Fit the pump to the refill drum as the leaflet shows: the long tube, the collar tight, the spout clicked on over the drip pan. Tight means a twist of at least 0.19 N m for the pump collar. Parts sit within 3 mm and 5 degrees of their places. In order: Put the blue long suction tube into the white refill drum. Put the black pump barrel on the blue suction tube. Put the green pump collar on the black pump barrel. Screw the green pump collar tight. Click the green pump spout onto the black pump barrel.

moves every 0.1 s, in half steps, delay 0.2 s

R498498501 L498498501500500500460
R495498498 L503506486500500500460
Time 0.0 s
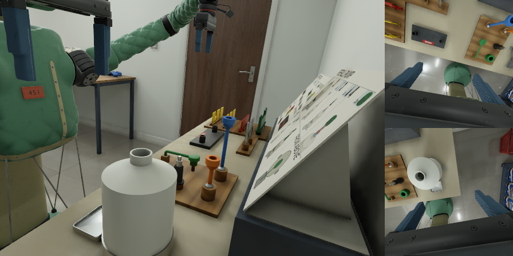C519 R461516333500600500464500407110e346482284 L511503489500600500464500407110e464470604

R490496496 L509518464500500500460
R485496489 L517530441500502500480
R483498485 L523538424e543482431
R482498483 L526544416e547482420
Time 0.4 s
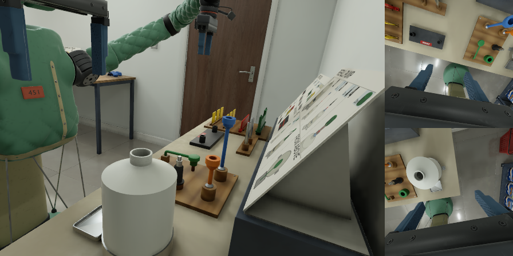C519 R459515332500600500464500407110e345482283 L513506483499600500464500407067e466470601

R481498484 L524542417499502498500e547486418
R476496484 L526544416e548492416
R476496484 L524544417e547496414
R476496484 L526544416e547500409
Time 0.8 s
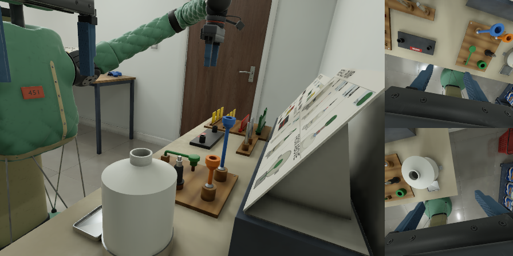C519 R456516328500600500464500407110e341485282 L519515465500600500462500407067e474466586

R476496484 L526544416500502500500e547504408
R478496483 L528546415e544508406
R479498485 L527544418497502499500e541512410
R479498487 L525544418e540516408
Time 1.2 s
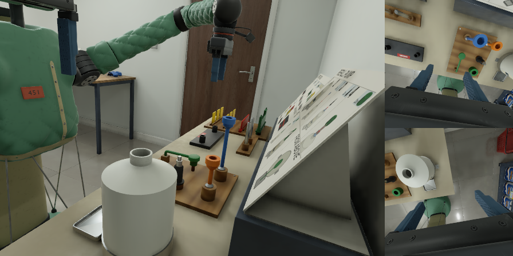C519 R451516324500600500464500407110e336488281 L525526447499600501462500408067e483465569

R482496488 L526542420e538518407
R483494490 L523538430499502498500
R485496491 L518530443
R490496496 L511516468
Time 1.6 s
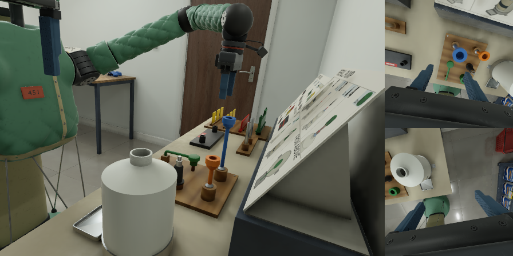C519 R447516320500600500464500407110e332490280 L531535429499600500461500408067e490466551

hold
hold
hold
hold
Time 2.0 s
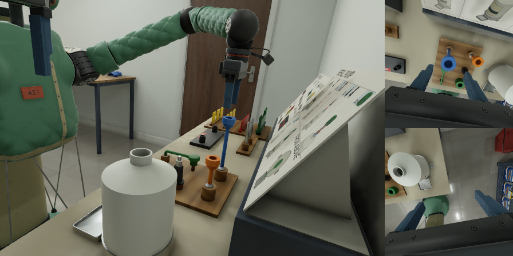C519 R446516319500600500464500407110e330491279 L533539423500600500460500408067e493469543

hold
hold
R498494505 L499496503
R498494505
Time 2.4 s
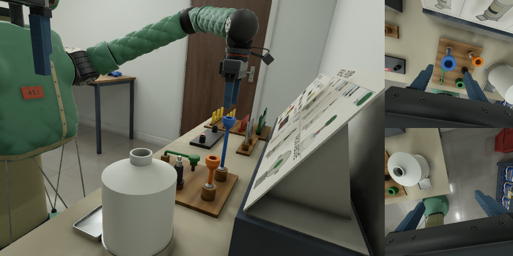C519 R446516319500600500464500407110e330491279 L533539423500600500460500408067e494469543

hold
hold
L499502503500500500492
R499496503 L502528504
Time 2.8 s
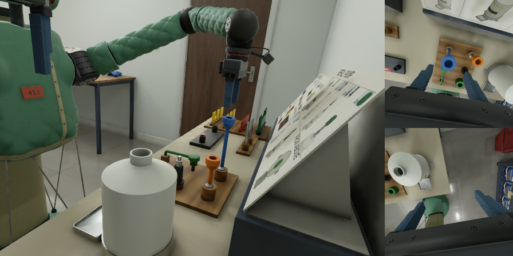C519 R446515319500600500464500407110e330491279 L533539423500600500460500408067e493469543

L503554503e517528484
L502560504e517528482
L499546503e514524486
L499524503e512520487
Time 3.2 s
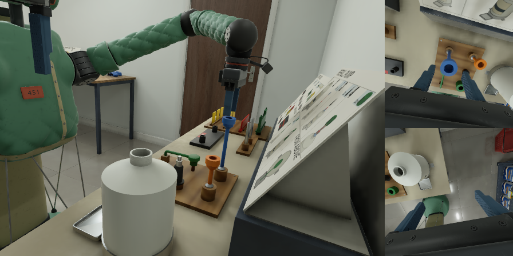C519 R446515319500600500464500407110e330491279 L534547423500600500460500408059e495471543

L497506503e508512488
Le505508487
L499496503500500500460
L501496502500500500460
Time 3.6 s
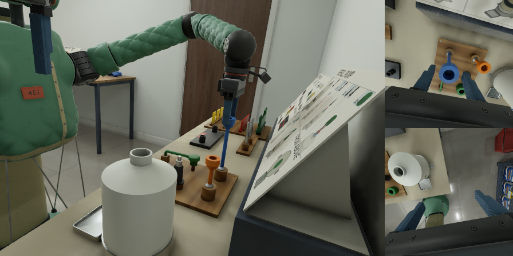C519 R446515319500600500464500407110e330491279 L534552423500600500460500408059e496473542

L499498503500500500460
L499498503498500501460
L499498503498500501490
L499498503500500500490
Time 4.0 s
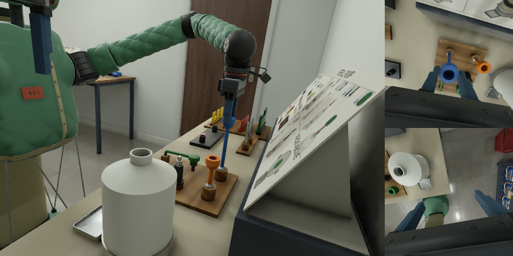C519 R446515319500600500464500407110e330492279 L534552423500600500460500408040e496473542

L499498503500500500490
hold
hold
hold
hold
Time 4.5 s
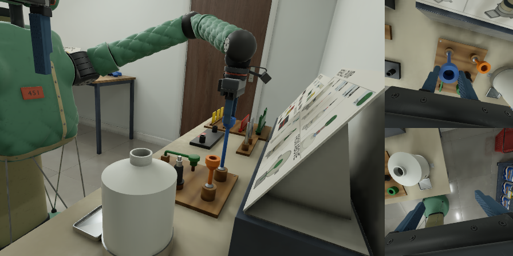C519 R446515319500600500464500407110e330492279 L534552423500600500460500408040e496474542

hold
L497474503
L497446503e495486489
L498416501e488474487
L495398498e487468484
L487390488e486466476
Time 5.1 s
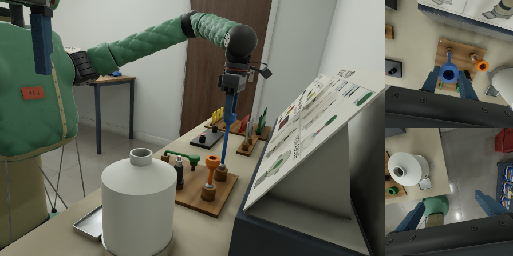C519 R446516319500600500464500407110e330492279 L534547423500600500460500408040e495472543

L477396475e487466462
L465412456e487468447
L452428440e490472433
L443438430e489474425
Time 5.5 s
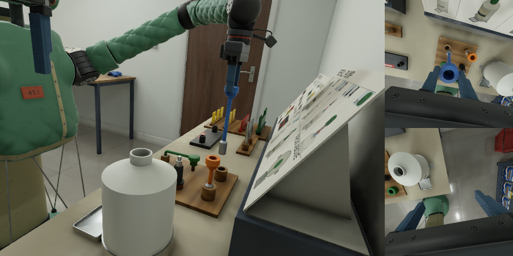C519 R446515319500600500464500407110e330491279 L531525420500600500460500408040e491463540

L442446427e490476422
L439450425e488478418
L437452424e486480417
L436454422e484484414
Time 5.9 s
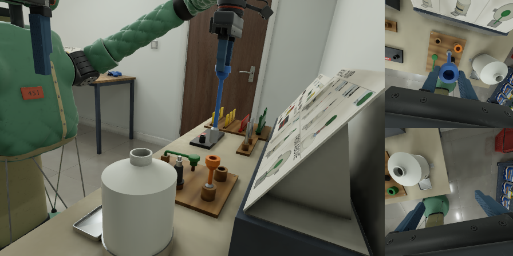C519 R446516319500600500464500407110e330491279 L521512405500600500460500408040e487455528

L437458420e483484412
L435464421e481488411
L433468420e479490407
L434474417e477496406
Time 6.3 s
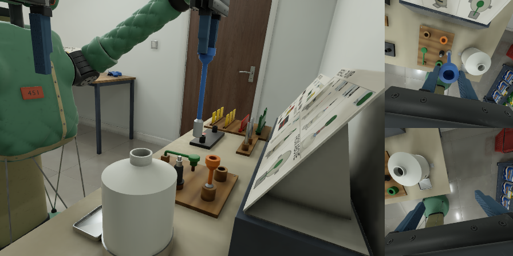C519 R446515319500600500464500407110e330491280 L508503388500600500460500408040e482449512

L433478415e475498402
L431486416e473502403
L434490419e474506405
L445496434e479510418
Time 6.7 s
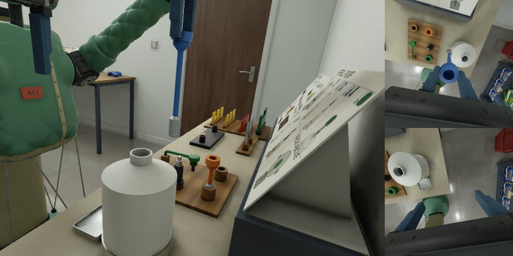C519 R446516319500600500464500407110e330491280 L494497369500600500460500408040e477446495

L459498452e484512435
L477498475
hold
hold
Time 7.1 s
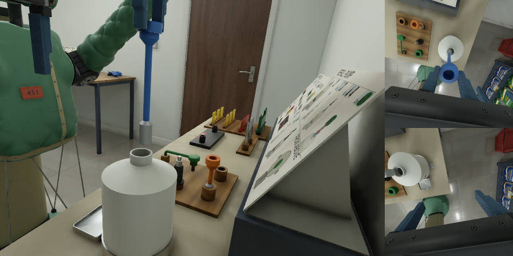C519 R446515319500600500464500407110e331491280 L482497354500600500460500408040e471445481

hold
hold
hold
L497496503
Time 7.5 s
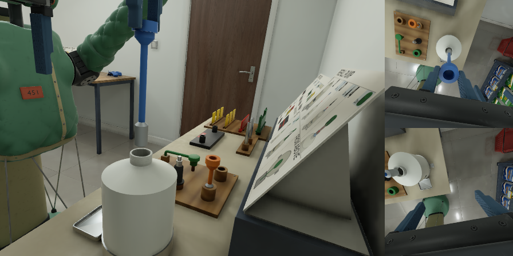C519 R446515319500600500464500407110e331491280 L482497353500600500460500408040e471445480

hold
L498496505
hold
hold
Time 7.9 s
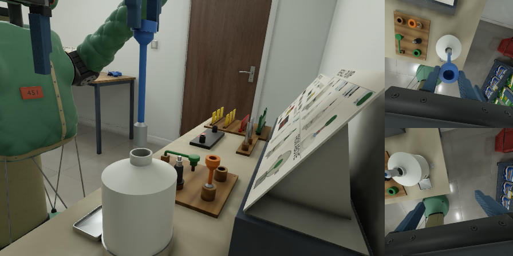C519 R446515319500600500464500407110e330491280 L481497353500600500460500408040e471445480

hold
L499520503
L499544503
L499572503e519532484
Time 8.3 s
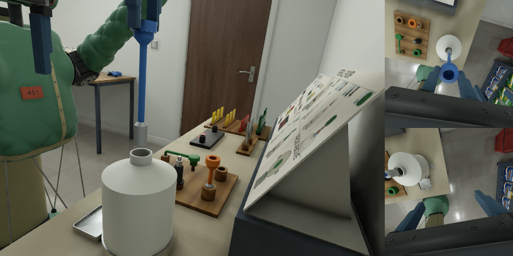C519 R446515319500600500464500407110e330491280 L481497353500600500460500408040e471445480

L499586503e521534483
L497596503e527542480
L499592503e527542480
L499594503e526544479
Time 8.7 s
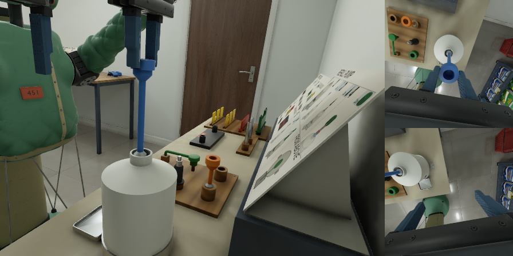C519 R446515319500600500464500407110e331491280 L481514353500600500460500408040e474449480

L500594504e525546477
L500590504e522546476
L499584503e520544475
L499564503e516538476
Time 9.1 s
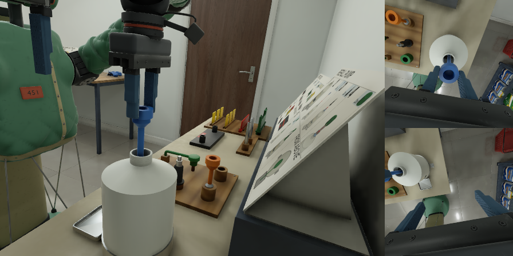C519 R446515319500600500464500407110e330491280 L481535353500600500460500408040e479456478

L497544503e511532480
L497528503e508526482
L497524503e508524482
L496514502
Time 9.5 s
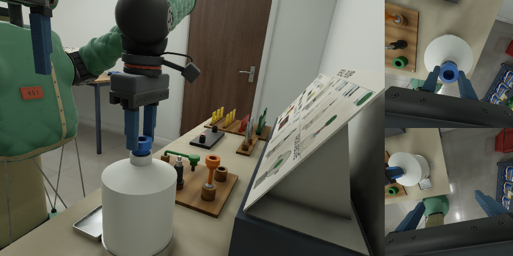C519 R446516319500600500464500407110e330491280 L481548353500600500460500408040e482462477

hold
hold
L497502503500500500519
hold
hold
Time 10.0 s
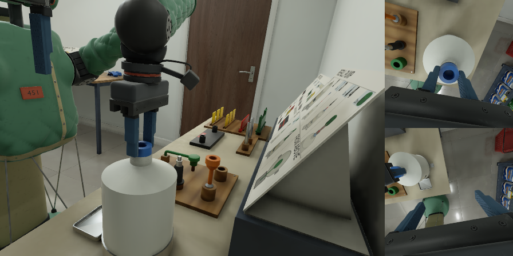C519 R446515319500600500464500407110e330491280 L481550353500600500460500408040e483463476

hold
L499492503500500500495
L499474503
L500454504
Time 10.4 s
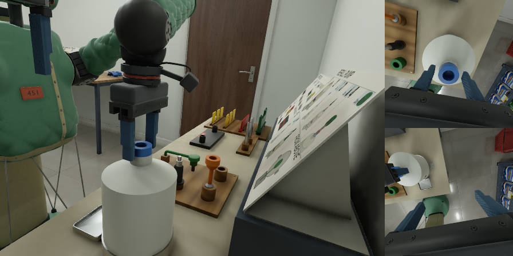C519 R446516319500600500464500407110e330491280 L481551353500600500460500408059e483463476

L504438520e498488512
L511434539e499482530
L523458566e512490551
L527496586e525504566
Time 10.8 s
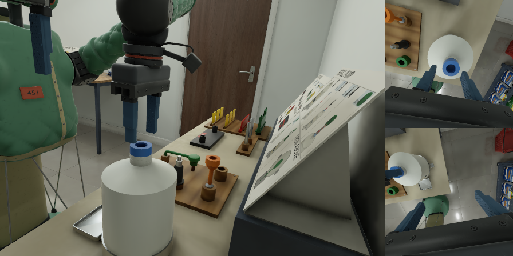C519 R446515319500600500464500407110e330491280 L482542355500600500460500408054e482460479

L531522591e528512569
L530534589e528516564
L527542586e527520560
L525548583e528526558
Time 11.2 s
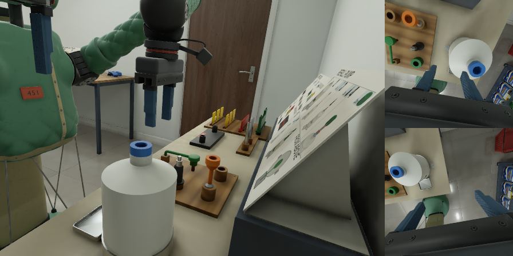C519 R446515319500600500464500407110e331491280 L488542372500600500460500408054e485457495

L525554583e527530556
L526556580e526530552
L525558576e524532548
L524560574e523534547
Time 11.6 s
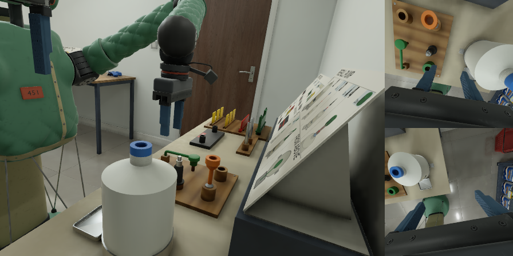C519 R446515319500600500464500407110e330491280 L493553390500600500460500408054e490460510

L518550560e518530534
L512536545e514524523
L505516524e509518507
L501502508e507512495
